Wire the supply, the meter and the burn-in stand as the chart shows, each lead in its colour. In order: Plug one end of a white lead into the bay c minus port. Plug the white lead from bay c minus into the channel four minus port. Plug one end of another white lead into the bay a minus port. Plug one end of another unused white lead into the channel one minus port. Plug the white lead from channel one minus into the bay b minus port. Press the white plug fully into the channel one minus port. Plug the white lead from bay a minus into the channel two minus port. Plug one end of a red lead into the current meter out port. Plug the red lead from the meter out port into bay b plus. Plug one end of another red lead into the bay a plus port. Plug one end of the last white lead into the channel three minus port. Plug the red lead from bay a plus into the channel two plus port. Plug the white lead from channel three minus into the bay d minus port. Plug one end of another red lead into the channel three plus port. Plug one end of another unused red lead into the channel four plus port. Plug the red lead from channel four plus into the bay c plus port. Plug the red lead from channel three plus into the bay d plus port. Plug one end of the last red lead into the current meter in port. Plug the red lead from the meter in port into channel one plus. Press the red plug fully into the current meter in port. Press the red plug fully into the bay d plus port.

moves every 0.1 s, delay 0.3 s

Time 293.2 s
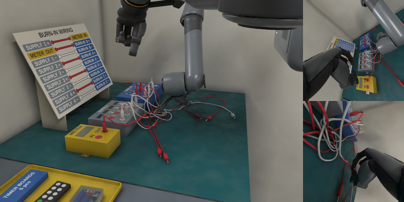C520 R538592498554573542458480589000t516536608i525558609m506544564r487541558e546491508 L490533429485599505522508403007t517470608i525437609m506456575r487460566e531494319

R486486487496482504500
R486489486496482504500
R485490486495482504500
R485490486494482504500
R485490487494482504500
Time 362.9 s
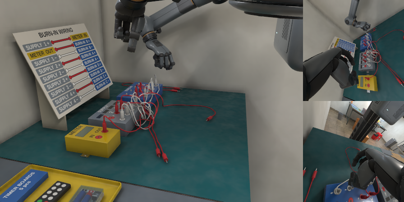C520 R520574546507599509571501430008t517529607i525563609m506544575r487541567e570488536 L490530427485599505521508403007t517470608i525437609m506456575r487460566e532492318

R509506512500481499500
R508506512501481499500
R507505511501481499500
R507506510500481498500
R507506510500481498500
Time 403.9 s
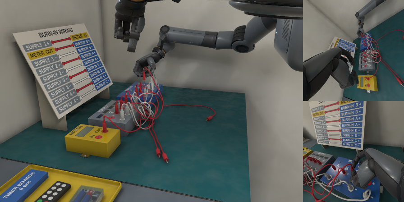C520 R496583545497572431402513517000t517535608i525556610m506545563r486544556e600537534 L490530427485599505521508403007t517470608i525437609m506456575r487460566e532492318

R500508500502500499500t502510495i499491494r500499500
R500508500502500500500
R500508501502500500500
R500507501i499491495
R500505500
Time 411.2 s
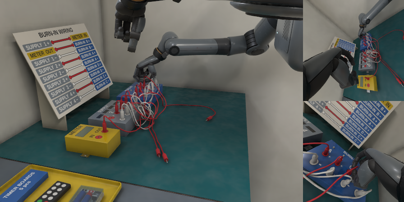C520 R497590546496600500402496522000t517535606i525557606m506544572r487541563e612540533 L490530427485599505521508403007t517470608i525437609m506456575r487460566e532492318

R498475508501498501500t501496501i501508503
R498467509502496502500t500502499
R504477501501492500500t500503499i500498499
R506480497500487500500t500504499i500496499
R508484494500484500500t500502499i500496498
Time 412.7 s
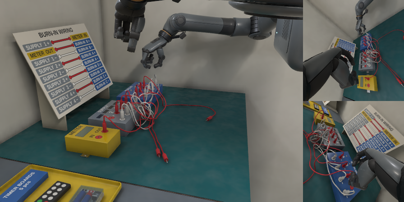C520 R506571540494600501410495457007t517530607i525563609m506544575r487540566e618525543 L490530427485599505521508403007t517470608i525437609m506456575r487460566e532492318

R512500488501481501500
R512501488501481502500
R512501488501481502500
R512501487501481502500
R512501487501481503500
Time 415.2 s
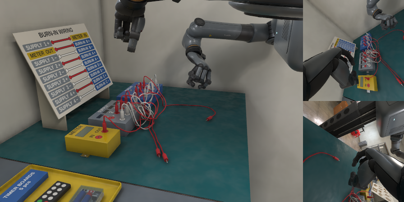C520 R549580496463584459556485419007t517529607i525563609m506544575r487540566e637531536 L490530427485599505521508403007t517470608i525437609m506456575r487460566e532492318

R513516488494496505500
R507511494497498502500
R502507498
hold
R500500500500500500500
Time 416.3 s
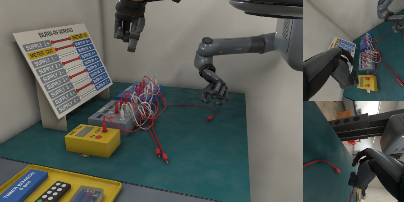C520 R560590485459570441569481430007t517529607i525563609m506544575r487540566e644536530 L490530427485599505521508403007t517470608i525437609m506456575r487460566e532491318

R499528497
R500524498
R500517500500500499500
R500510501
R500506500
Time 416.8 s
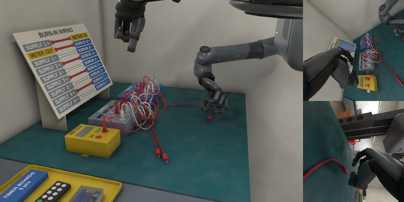C520 R560601483459569440569480430007t517529607i525563609m506544575r487540566e642541527 L490530427485599505521508403007t517470608i525437609m506456575r487460566e532491318

hold
hold
R500502500t501501501i500498501
R500503500t501504501i500496501
Ri500495500
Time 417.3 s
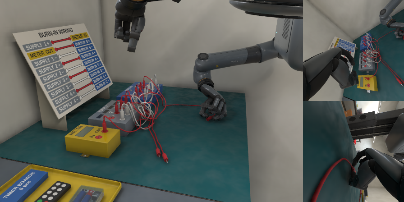C520 R560605484460569440569480430007t517530607i525562609m506544575r487540566e641542526 L490530427485599505521508403007t517470608i525437609m506456575r487460566e532491318

Rt500504500
Rt500503500i499495500
Rt500503500
R499499502t500503500
R499495501t500499499i500499500
R499490500t501505497i500495497m500500498r500500499
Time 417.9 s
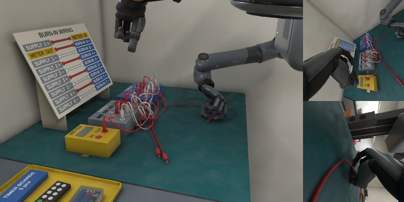C520 R560605483460569440569479430000t517535608i525559609m506544575r487540566e641542526 L490530427485599505521508403007t517470608i525437609m506456575r487460566e532491318

R500487500t502510494i499492494m500500497r500500497
R501490499t502506497i500495497m500500497
Rt501506497i499494497m500500497r500500497
Rm500500497r500500497
Rm500500497r500500497
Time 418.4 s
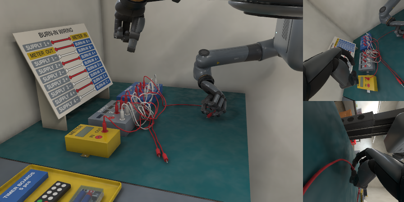C520 R560601483460570441569480430000t517535607i525558609m506544572r487540564e642540527 L490530427485599505521508403007t517470608i525437609m506456575r487460566e532491318

R499499501t502507497i499493496m500500497r500500497
R495496503500501500500t502509496i499491495m500500497r500500497
R490493505501503499500m500500497
R483487509503507498500t502510496i499490495m500500497r500501498
R476481513504510497500m500500497
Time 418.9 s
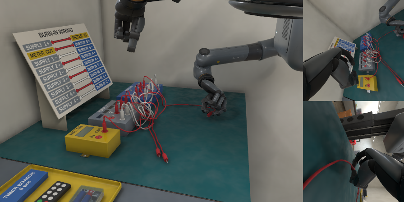C520 R559600484459570441568480430000t516536607i525558609m506544568r487540559e641540527 L490530427485599505521508403007t517470608i525437609m506456575r487460566e532491318

R474479515505513495500e493493509
R475480514505516494500i499490494m500501498r500501499e495492509
R479483512506517493500
R483486509506517493500
R486489507505516493500
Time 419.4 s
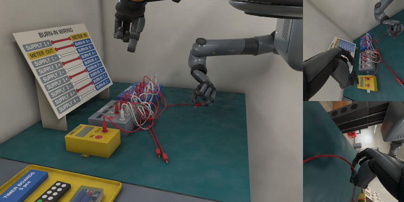C520 R547591491455577455551481416000t516536607i525558609m506544564r487542557e638538531 L490530427485599505521508403007t517470608i525437609m506456575r487460566e532492318

R488491506504516492500
R490492506504517491500
R491492505504517491500
R492493504503516491500
R492494504502516491500
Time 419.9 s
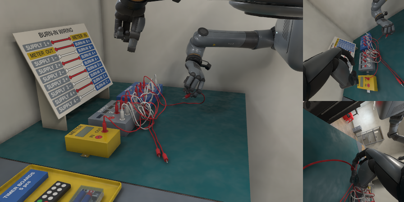C520 R539586497457587478519485403000t516536607i525558609m506545563r487542557e638534534 L490530427485599505521508403007t517470608i525437609m506456575r487460566e532492318

R492494505501517491500
R492494505501517491500
R493494504501516491500
R493494504500516491500
R493495504499517491500
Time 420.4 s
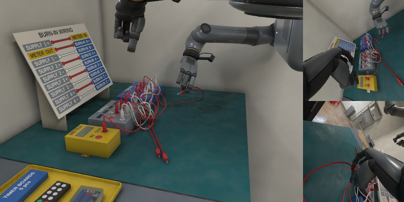C520 R535583500469595493486488402000t516536607i525558609m506545563r487542557e637531536 L490530427485599505521508403007t517470608i525437609m506456575r487460566e532492318

R494495504499517491500
R494495505498517491500
R493495505498517491500
R493495505497517491500
R493495505497517492500
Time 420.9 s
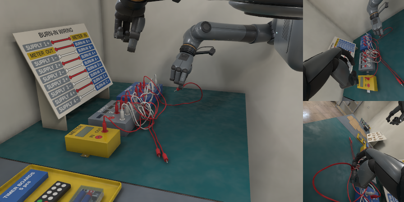C520 R532580502485599499455492411000t516536607i525558609m506545563r487542557e635530537 L490530427485599505521508403007t517470608i525437609m506456575r487460566e532492318

R494495505496517493500t503509496i499490493r500501500
R494495505496517493500
R493495506496517493500
R492495507495517494500
R492495507495518495500
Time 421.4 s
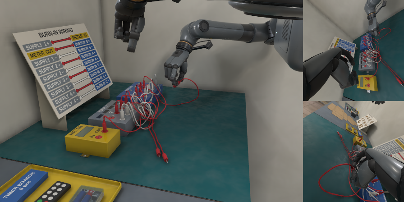C520 R529577505499600495428496430000t516536607i525557609m506545563r486543557e632530538 L490530427485599505521508403007t517470608i525437609m506456575r487460566e532492318

R492494507495518495500
R492494507495518495500
R492494508495518496500e499507496
R492494508495518497500
R493494508495518497500
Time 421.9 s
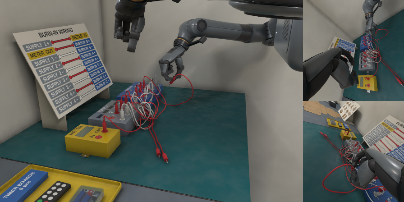C520 R524574508507598484409500458000t516536608i525557609m506545563r486543557e631532537 L490530427485599505521508403007t517470608i525437609m506456575r487460566e532492318

R493495508495518498500
R492495508494518498500
R492494508494518499500
R493494508495518499500
R493495509495518499500
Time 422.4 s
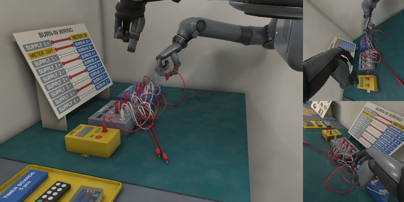C520 R520571512505596472400502491000t516536608i525557609m506545563r486543557e631535535 L490530427485599505521508403007t517470608i525437609m506456575r487460566e532492318

R493495509495518500500
R493494509495519500500
R493494510495519500500
R492495510495518501500
R492496510495518501500
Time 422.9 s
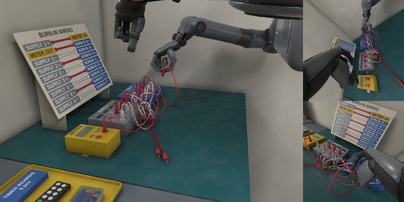C520 R516568517495593462403505525000t516536608i525557609m506545563r486543557e631539532 L490530427485599505521508403007t517470608i525437609m506456575r487460566e532492318

R492496511495518502500
R492496512495518502500
R492497513495518502500
R492497514495518503500
R492499516494518503500
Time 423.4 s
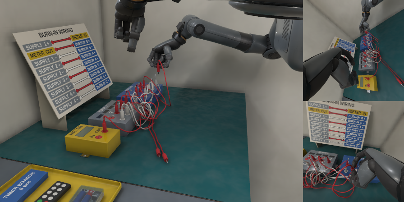C520 R511566523479588458417507556000t516536608i525557609m506545563r486543557e629544528 L490530427485599505521508403007t517470608i525437609m506456575r487460566e532492318

R491500518494518504500
R491501522495518504500
R491501527495518505500t504510496i499488492
R491502532495518506500t503509496i499489493
R491505535495518506500
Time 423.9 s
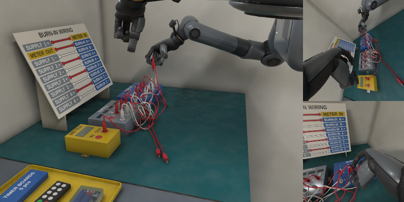C520 R505565532460582459440510579000t516536608i525557609m506545563r486543557e626550522 L490530427485599505521508403007t517470608i525437609m506456575r487460566e532492318

R493509536496517506500t503512494i499488491
R495512536497515505500t503514493i499486490
R498519529498512504500t504517491i499484488
R500524521499509503500t504519490i499482487
R501527513500505501500t505521488i499481485
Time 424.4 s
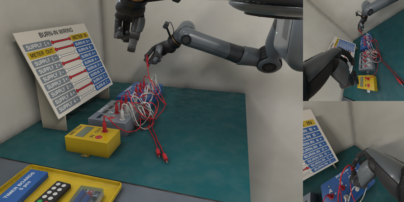C520 R500569551440574468466513593000t517535608i525557609m506545563r486543557e621555517 L490530427485599505521508403007t517470608i525437609m506456575r487460566e532492318

R502526507t504517491i499484488r500500499
R501520502500501500500t503512494i499487491m500500499
R501512501t503509496i499490493
R501505500e502499501
R501502500t503510496m500500501
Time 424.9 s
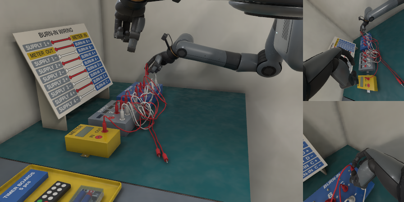C520 R500581558436572473474513596000t517535608i525557609m506545563r486543556e620558513 L490530427485599505521508403007t517470608i525437609m506456575r487460566e532492318

hold
R500500500
hold
hold
R500502500
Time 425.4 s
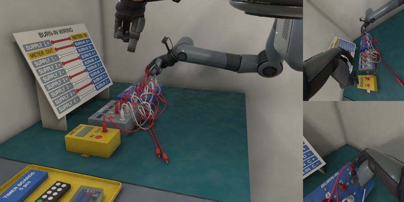C520 R501583558436572473474513596000t518535608i525557609m506545563r486543556e620557513 L490530427485599505521508403007t517470608i525437609m506456575r487460566e532492318

R499506500501500499500
R499510500t501509496i499491494
R499511499501500499500
R500509499t502509496
R500506500
R501505500
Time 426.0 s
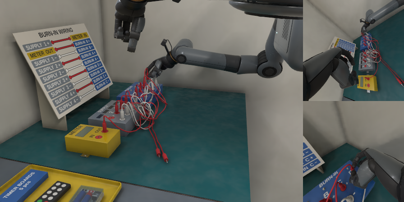C520 R500587558437573474474512596000t517535608i525557609m506545563r486543556e620558512 L490530427485599505521508403007t517470608i525437609m506456575r487460566e532492318

R500505500
R501506500
R500507500t502511495i499490494
Rt502513494i499488493
R500504501t502516491i499488494
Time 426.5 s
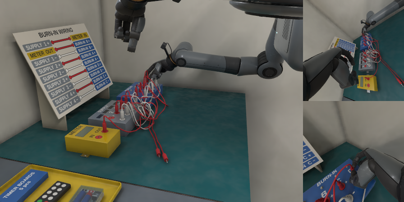C520 R500589558437573474474512596000t518535608i525557608m506545563r486543556e620558511 L490530427485599505521508403007t517470608i525437609m506456575r487460566e532491318

R500502501t502514492
R501502500t502512494i499491496
R500499500t500497503i500501503m500499512r500497511
R500499500t500501503i500498503
Rt500502502
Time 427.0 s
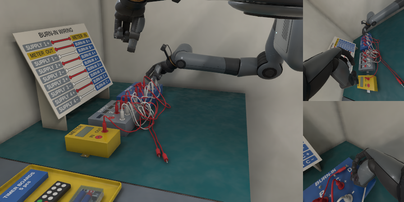C520 R500591558437573474474512596000t517542605i524551606m506545563r486543556e619559511 L490530427485599505521508403007t517470608i525437609m506456575r487460566e532492318

Rt501505500i500496500
Rt501503498i500498499
Rt502510494i499492494m500500498r500500498
Rt503516489i499486489m500500497r500500497
Rt505521486i499482485m500500497r500500497
Rm500500497r500500497
Rt506518489i499484488m500500497r500500497
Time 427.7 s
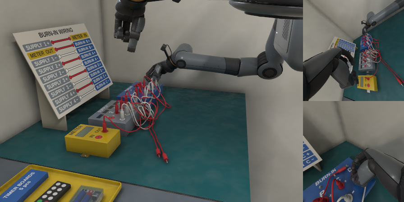C520 R500591558437573474474512596000t516542608i524550609m506544574r487540566e619559511 L490530427485599505521508403007t517470608i525437609m506456575r487460566e532492318

Rm500500497r500500497
Rm500500497r500500497
Rt507516491i499487490m500500497r500500497
Rm500500497r500501497
Rm500500497
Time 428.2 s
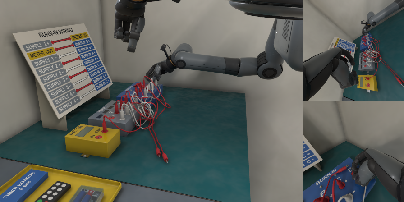C520 R500590557437573474475512596000t514548604i524543605m506544569r487540561e619559510 L490530427485599505522508403007t517470608i525437609m506456575r487460566e532492318

Rt507514492m500500497r500501499
Rr500501499
Rr500501499
Ri499490491m500500499r500501499
hold
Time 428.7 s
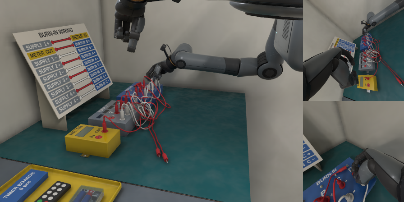C520 R500590557437573474475512596000t514550604i524542604m506545564r487541557e619559510 L490530427485599505522508403007t517470608i525437609m506456575r487460566e532492318

Rr500501500
hold
Ri499490492
hold
hold
Rt507514491
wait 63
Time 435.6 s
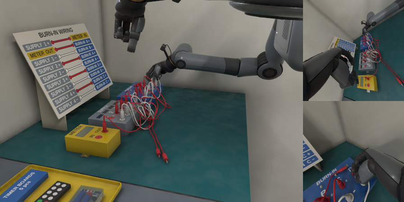C520 R500590557437573475475512596000t514551604i523541604m506545564r486543556e619559510 L490530427485599505521508403007t517470608i525437609m506456575r487460566e532492318

hold
hold
hold
hold
hold
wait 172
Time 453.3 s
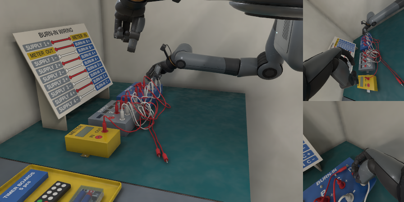C520 R500590557437573475475512596000t514551604i523541604m506545564r486543556e619559510 L490530427485599505521508403007t517470608i525437609m506456575r487460566e532492318

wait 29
R500500501500500500500
hold
hold
hold
R500500500500500500500
hold
hold
hold
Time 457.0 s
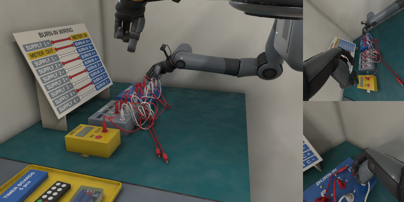C520 R500590557437574475476512596000t514551604i523541604m506545564r486543556e619559510 L490530427485599505521508403007t517470608i525437609m506456575r487460566e532492318

R500500500500500500500
hold
hold
hold
hold
Rt506508494i500494494m500500501r500499501
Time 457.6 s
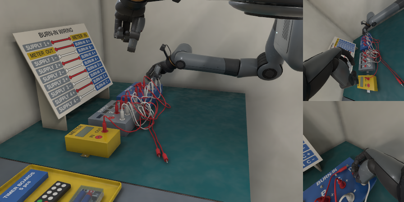C520 R500590557437574476476511596000t514552604i523541604m506545564r486543557e619559509 L490530427485599505521508403007t517470608i525437609m506456575r487460566e532492318

Rt503495500i501507501m500499505r500499505
Rt503481504i502519504m500501507r500496507
Rt503479504i502520505m500500509r500498507
Rt503480504m500500507r500499505
Rt503489502m500499504r500501503
Rt501497500
Rr500500501
R501499501
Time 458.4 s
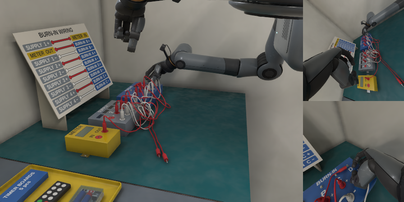C520 R500590557437574475476511596006t516531607i525562609m506544574r487540565e619559510 L490530427485599505521508403007t517470608i525437609m506456575r487460566e532492318

R502497503499499500500
R502492503499498500500
R501486501
R500480500501500499500
R498477499501501498500
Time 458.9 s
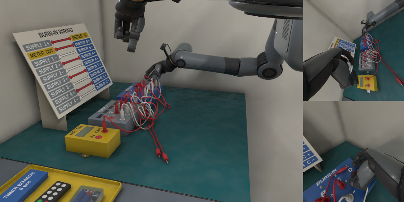C520 R500589558437573474475512596007t517530607i525563609m506544575r487540567e619558511 L490530427485599505521508403007t517470608i525437609m506456575r487460566e532492318

R496480498502502494500
R495486498504503490500
R493491497505503486500
R492495498506502484500
R493496498507501483500
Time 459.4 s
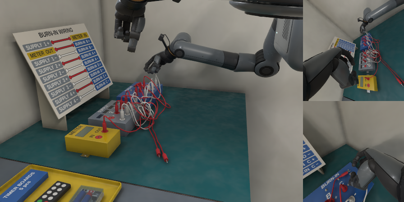C520 R499579557443580478478511597007t517530607i525563609m506544575r487540567e616557514 L490530427485599505521508403007t517470608i525437609m506456575r487460566e532492318

R494497498507499482500
R495496499506497482500
R495497499506495483500
R495497499507493483500
R496497499507492484500
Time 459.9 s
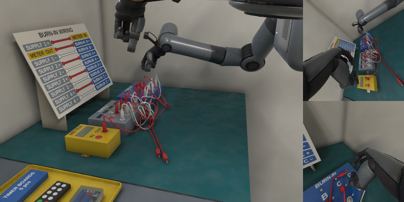C520 R497577557471595489480505598007t517530607i525563609m506544575r487540567e602552520 L490530427485599505521508403007t517470608i525437609m506456575r487460566e532492318

R496497498507493484500
R495498498508494484500
R494498499508494484500
R495499499508495484500
R495500498509495484500
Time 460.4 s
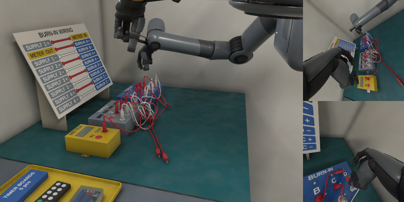C520 R495576556502600502468499595007t517530607i525563609m506544575r487540567e591545523 L490530427485599505521508403007t517470608i525437609m506456575r487460566e532492318

R494501497510496484500
R494501498509496484500
R494501498509496484500
R494502498510497485500
R494503498510497485500
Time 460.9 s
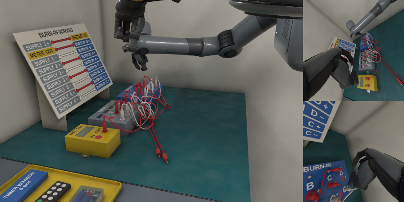C520 R493576556531593520459494591007t517530607i525563609m506544575r487540567e579539522 L490530427485599505522508403007t517470608i525437609m506456575r487460566e532492318

R495503498509497485500
R495503497509497486500
R496502498507498490500
R498502499505499493500
R499501500
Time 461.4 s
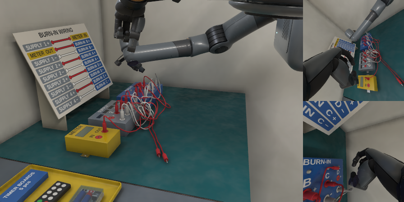C520 R491577556554575538451491587007t517530607i525563609m506544575r487540567e567534516 L490530427485599505522508403007t517470608i525437609m506456575r487460566e532492318

R500500500501500499500
hold
hold
R499508500500499500500
R499518500500498499500
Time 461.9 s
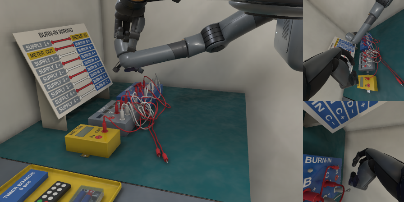C520 R490577555558570542450490586007t517530607i525563609m506544575r487540567e564533513 L490530427485599505521508403007t517470608i525437609m506456575r487460566e532492318

R499526500499497499500
R499530500499496500500
R499526500
R500519499
R501512500
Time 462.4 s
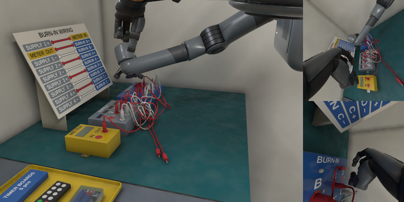C520 R490587556557569544446491584007t517530607i525563609m506544575r487540567e564535510 L490530427485599505521508403007t517470608i525437609m506456575r487460566e532492318

R501507500t500499501
hold
hold
Rt500498501
R500501500
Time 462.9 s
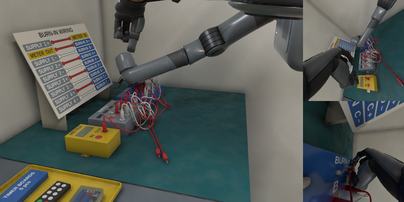C520 R489593555557569545446491583006t517531607i525563609m506544575r487540567e563536507 L490530427485599505521508403007t517470608i525437609m506456575r487460566e532492318

hold
Rt500498500
Rt500502500i500498500
R501503500t500504500i500495500
R500505500
Rt500504500i500496501
